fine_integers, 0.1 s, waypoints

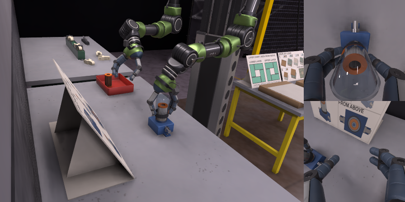R 549 -123 174, 66 14 -74, 21 -98 0, 65, tips 0 -42 146, 12 41 147, -12 41 147. L 547 93 83, 0 0 -100, 89 -46 0, 48, tips 0 34 145, 12 -31 146, -12 -30 146. Base. Camera 1246 554 523, -73 -54 -43, -62 78 7
54873,-12301,17425,-28431,-3003,-11018,6524,0,-4171,14555,1152,4062,14693,-1151,4064,14670,54735,9252,8272,26808,16354,-51,4758,0,3417,14487,1152,-3065,14593,-1151,-3037,14595,0,0,0

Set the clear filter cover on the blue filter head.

54876,-12298,17428,-28439,-3067,-10992,6575,0,-4195,14556,1152,4095,14695,-1151,4063,14656,54726,9274,6696,26839,16299,53,3311,0,671,13751,1151,-888,13983,-1152,-684,13824,17,-47,8
